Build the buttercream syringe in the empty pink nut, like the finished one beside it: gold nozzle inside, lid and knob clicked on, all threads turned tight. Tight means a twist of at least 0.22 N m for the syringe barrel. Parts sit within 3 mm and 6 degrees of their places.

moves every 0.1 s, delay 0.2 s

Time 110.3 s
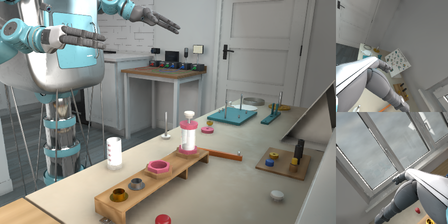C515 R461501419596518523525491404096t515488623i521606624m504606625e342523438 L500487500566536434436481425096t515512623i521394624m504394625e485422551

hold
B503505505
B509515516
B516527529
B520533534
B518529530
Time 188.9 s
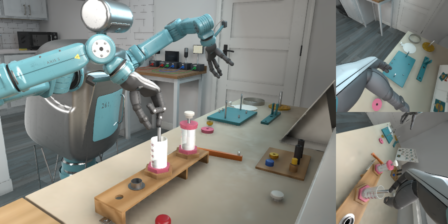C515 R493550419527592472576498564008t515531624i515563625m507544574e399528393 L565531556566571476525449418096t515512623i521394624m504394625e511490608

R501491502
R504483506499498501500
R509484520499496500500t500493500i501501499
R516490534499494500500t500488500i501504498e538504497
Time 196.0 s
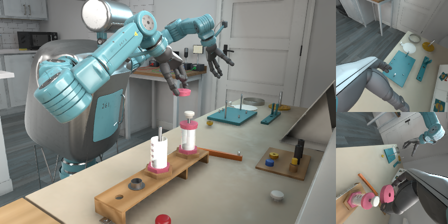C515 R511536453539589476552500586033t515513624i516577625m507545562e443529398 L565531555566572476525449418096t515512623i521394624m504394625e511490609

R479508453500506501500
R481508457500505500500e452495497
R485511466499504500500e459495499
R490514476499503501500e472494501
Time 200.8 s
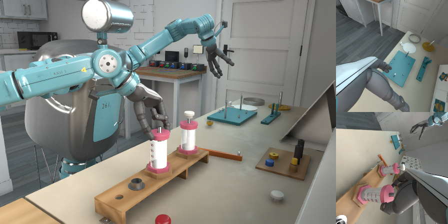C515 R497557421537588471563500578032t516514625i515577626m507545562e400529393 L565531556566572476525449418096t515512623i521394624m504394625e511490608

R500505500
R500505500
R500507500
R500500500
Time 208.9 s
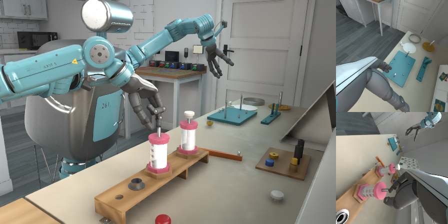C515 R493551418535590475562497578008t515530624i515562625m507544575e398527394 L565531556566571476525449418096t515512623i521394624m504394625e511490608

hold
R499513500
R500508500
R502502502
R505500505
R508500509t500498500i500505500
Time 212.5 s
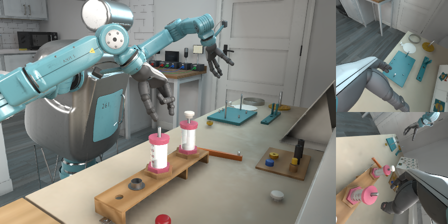C515 R501544421532591475563499578030t515516624i515577625m506544574e412531392 L565531556566571476525449418096t515512623i521394624m504394625e511490609

R549521490499503499500e538512506
R549522491498503499500
R548522491498504498500
R547523490498504498500
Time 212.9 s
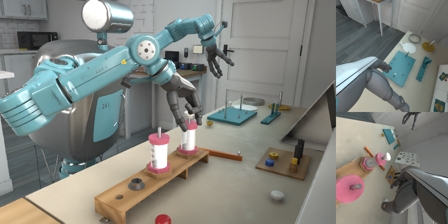C515 R520551416532591473566500575029t515517624i515577625m506544574e429536394 L565531555566572476525449418096t515512623i521394624m504394625e511490608

R547525490498503498500
R547526491499503498500
R547526491499503498500
R546527490498503498500
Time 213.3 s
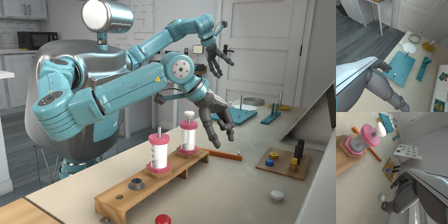C515 R540560413532590469569500572029t515517624i515577625m506544574e444540399 L565531555566571476525449418096t515512623i521394624m504394625e511490608

R545527490498504498500
R542525491
R538522492499503499500
R529517494498503499500
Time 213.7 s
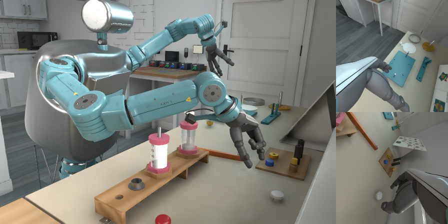C515 R560571409532589466573500569029t515517624i515577625m506544574e460543409 L565531556566571476525449418096t515512623i521394624m504394625e511490608

R519512496
R509507497
R504502498
hold
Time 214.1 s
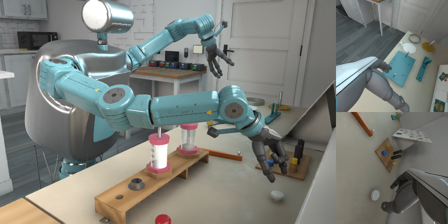C515 R572579407531588464575501567029t515517624i515577625m506544574e472541421 L565531556566571476525449418096t515512623i521394624m504394625e511490608

hold
hold
Re497494497
hold
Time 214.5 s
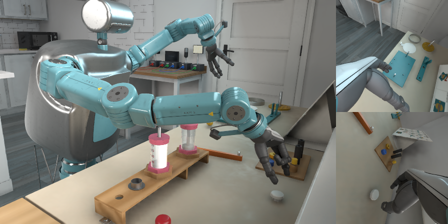C515 R573579406532588464575501566029t515517624i515577625m506544574e473540422 L565531556566571476525449418096t515512623i521394624m504394625e511490608

Re497490496
Re498489496
Re498490497
Re498491498
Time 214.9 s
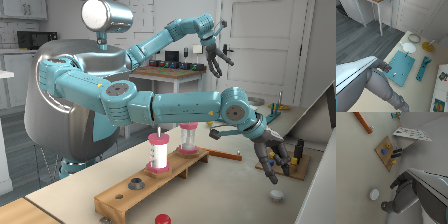C515 R573579406532588464575501566029t515517624i515577625m506544574e473538421 L565531556566571476525449418096t515512623i521394624m504394625e511490608

Re499490499
hold
Re499494500
hold
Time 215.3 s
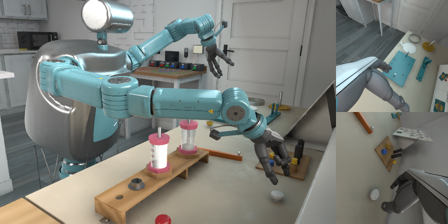C515 R573579406532588464575501566029t515517624i515577625m506544574e472533420 L565531556566572476525449418096t515512623i521394624m504394625e511490608

hold
hold
R500509500
R499518499
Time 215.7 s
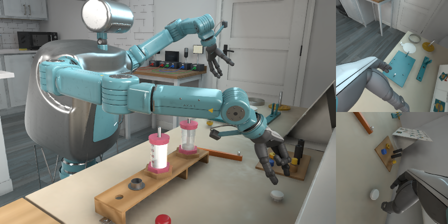C515 R573579406532588464575500566029t515517624i515577625m506544574e472532420 L565531556566572476525449418096t515512623i521394624m504394625e511490608

R500522499500500499500
R500521499t500502500i500498500
R500519500t500504500i500496500
R500516501t500504500i500496500
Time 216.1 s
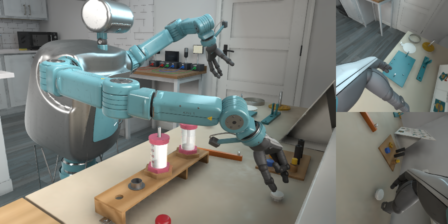C515 R573585406532588464575500566029t515517624i515577625m506544574e472535420 L565531555566572476525449418096t515512623i521394624m504394625e511490608

R500509501t500504500i500496500
R500503500t500504500i500496500
Ri500496500
Rt500504500i500496500
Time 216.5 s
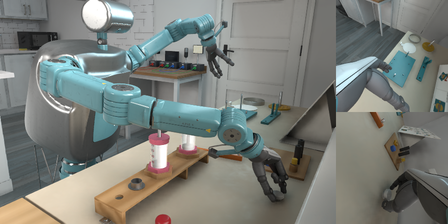C515 R573591406532587464575500566023t515520624i515573625m506544574e473539421 L565531556566572476525449418096t515512623i521394624m504394625e511490608

Rt500504500i500496500
Rt500504500i500496500
Rt500499500i500501500
Rt500506499i501494499m500500499
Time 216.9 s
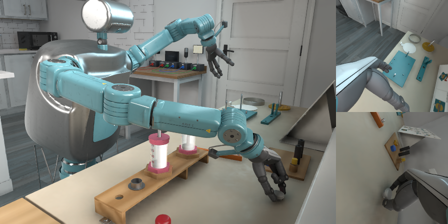C515 R573592406532587464575500566017t515524624i515569625m506544574e473539421 L565531556566572476525449418096t515512623i521394624m504394625e511490608

R500499499t501513496i502486496m500500497
R500491500t501519494i502481494
R499480501m500500497
R493472501t501518495i502482495m500500497
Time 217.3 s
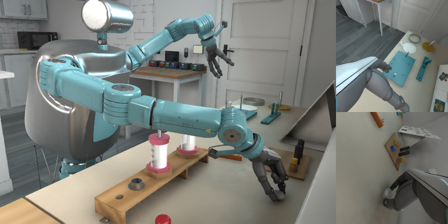C515 R573591406532587464575500566015t515526624i516568625m506544573e473539421 L565531556566572476525449418096t515512623i521394624m504394625e511490608

R486467503t502518495m500500497e481477476
R477464504m500500497
R469462507m500500497
R463463508
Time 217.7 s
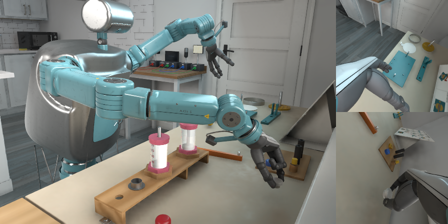C515 R570581406532587463575500566014t515526624i515567625m506544570e468532415 L565531555566572476525449418096t515512623i521394624m504394625e511490608

R460465509m500500497
R457469509e460481479
R455473510m500500497e459484482
R453476510e458490484
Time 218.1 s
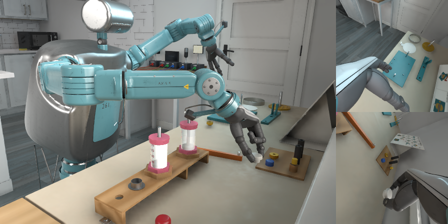C515 R555565409533587463575500566014t515526624i515567625m506544566e452522403 L565531556566572476525449418096t515512623i521394624m504394625e511490608

R451479510e460494487
R451480510m500501499e458497489
R451480511e460498492
R450482511
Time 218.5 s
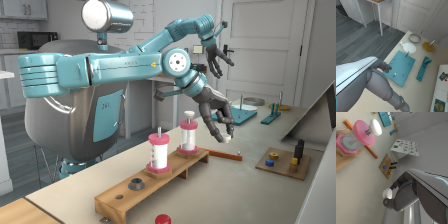C515 R535555413533587463575500566014t515526624i515567625m506544564e434517396 L565531556566572476525449418096t515512623i521394624m504394625e511490609

R451482510
R452482510
R454484510
R462491508
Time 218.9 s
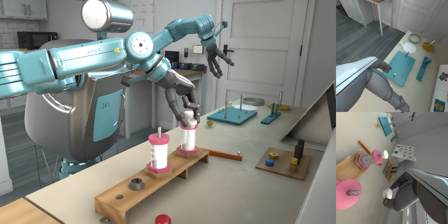C515 R514547418533587464575499566015t515526624i515567625m506545563e417518393 L565531556566572476525449418096t515512623i521394624m504394625e511490608

R472499505
R485508503
R494513501
R499510500
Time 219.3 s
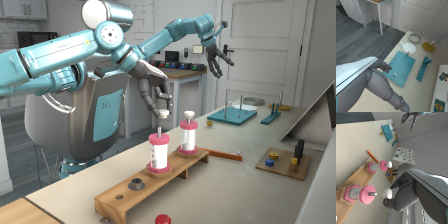C515 R498543421533587464575499566015t515526624i515567625m506545563e404521393 L565531556566572476525449418096t515512623i521394624m504394625e511490609

hold
hold
hold
R500501499
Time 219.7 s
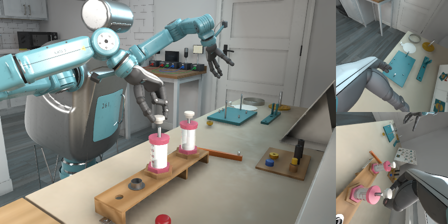C515 R496547422532587464575500566015t515526624i515567625m506545563e402523393 L565531556566571476525449418096t515512623i521394624m504394625e511490608

R501502499501500500500
R501504499
R501505499
R500505499
R500504499
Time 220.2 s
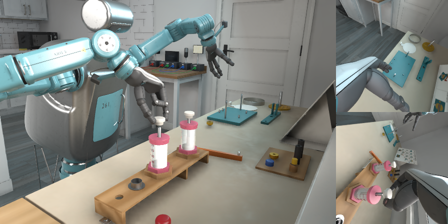C515 R496548421532588465575499566015t515526624i515567625m506545563e402523393 L565531556566572476525449418096t515512623i521394624m504394625e511490608

R500505499
R500505500
R500505500
R500505500
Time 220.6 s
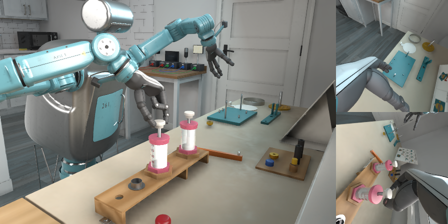C515 R497550421532588465575499566015t515526624i515567625m506545563e401524393 L565531556566572476525449418096t515512623i521394624m504394625e511490608

R500505500
R500505500
R500504500
R500500500
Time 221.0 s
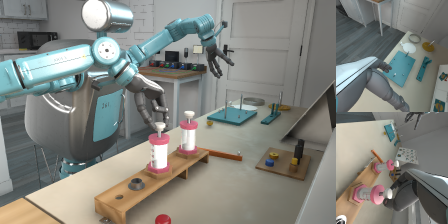C515 R497552421533588464575499566015t515526624i515567625m506545563e401524393 L565531556566571476525449418096t515512623i521394624m504394625e511490608

hold
hold
hold
hold
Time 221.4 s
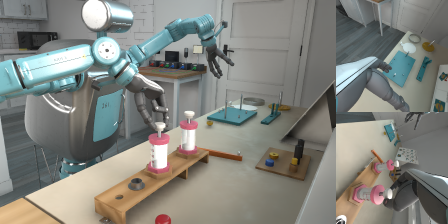C515 R497551421532588465575499566015t515526624i515567625m506545563e401524393 L565531556566572476525449418096t515512623i521394624m504394625e511490608

hold
R500500500501501499500t501513497i502487496
Rt500504499i500496499
R500500500500501500500t500499500i500501500
R500499500t500499500i500501500
R500493499t500498500i500502500
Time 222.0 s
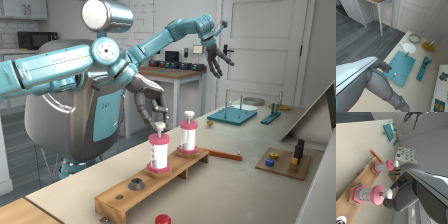C515 R497551421533588465576498565016t515526624i515568625m506545563e400525393 L565531556566572476525449418096t515512623i521394624m504394625e511490608

R498487498499499500500t500498500i500502500
R493488495t500497500i500502500
R488493491t500498500m500500501
R488499490500500501500i500502500m500499505
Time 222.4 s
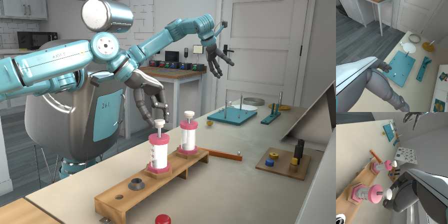C515 R496548420532588464575499566019t515524624i515570625m506545563e401524393 L565531556566572476525449418096t515512623i521394624m504394625e511490608

R490503492t500499500m500498507
R495506496m500498508
R498508499m500500506
R499510500i501500500m500500502
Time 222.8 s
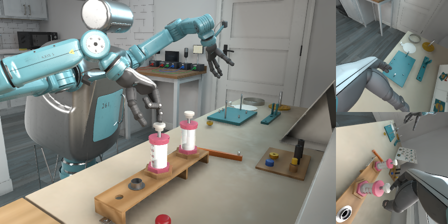C515 R491548417532588464575500566021t514522624i515572625m506543568e396526394 L565531556566572476525449418096t515512623i521394624m504394625e511490608

R499514499m500501502
R498518499
R498520499i502501501
R498520499
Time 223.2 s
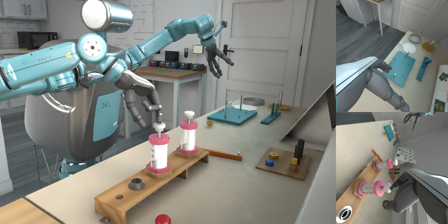C515 R491549417534587464575497566021t514522624i514573624m506543572e394526394 L565531556566571476525449418096t515512623i521394624m504394625e511490608

Ri502500502
R499519500
Ri503499502
Rt501497501i503501502
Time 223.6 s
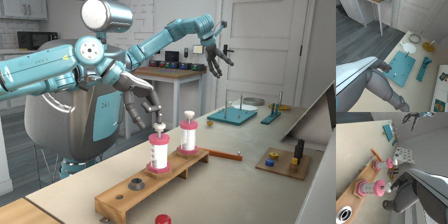C515 R491549417537586464575495565022t514522624i514574625m506543573e392527395 L565531556566571476525449418096t515512623i521394624m504394625e511490608

R500515499m500500501
R500510499499500507500i504502501
R500505499
R500500500
R500493500t500498500i504504501
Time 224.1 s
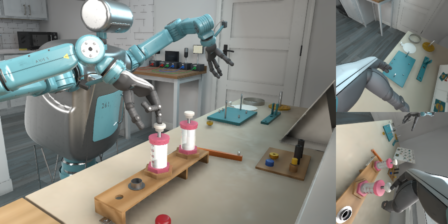C515 R491549417535587464576497565025t515519625i514574626m506543574e393527395 L565531556566571476525449418096t515512623i521394624m504394625e511490608

R499485501t500499499i503503500
R496476503500499501500t500494500i500507500
R490473507t500489500i497510499
R480476514t500484500i497514499
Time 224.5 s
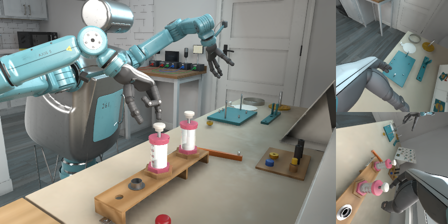C515 R490544417532588464576499565028t515518624i519578626m506543574e395526394 L565531556566571476525449418096t515512623i521394624m504394625e511490609

R471479520t500486500i498512499
R468481521
R471484519
R478488515
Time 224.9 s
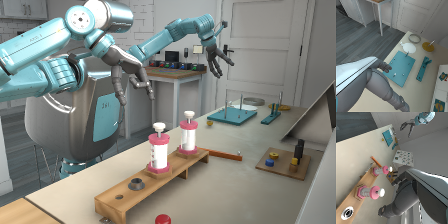C515 R479533424532588464575499566053t515501625i516593625m506543574e393525395 L565531556566571476525449418096t515512623i521394624m504394625e511490609

R485492510
R492496505
hold
hold
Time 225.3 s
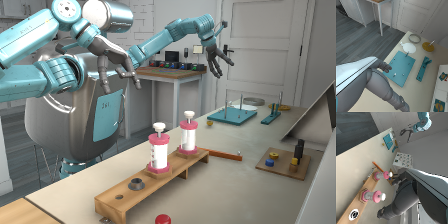C515 R472529429532588464575499566054t515499625i516594625m506543574e391525395 L565531556566571476525449418096t515512623i521394624m504394625e511490608

hold
hold
hold
hold
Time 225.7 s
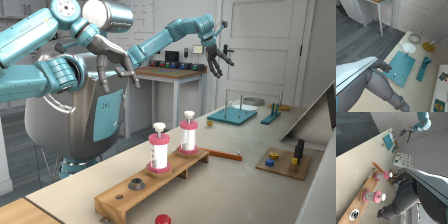C515 R472529429532588464575500566054t515499625i516594625m506543574e391525395 L565531556566571476525449418096t515512623i521394624m504394625e511490609

hold
hold
hold
hold
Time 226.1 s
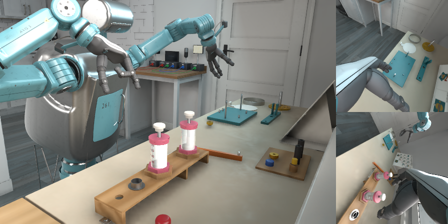C515 R472529429532588464575500566054t515499625i516594625m506543574e391525395 L565531556566571476525449418096t515512623i521394624m504394625e511490608

done
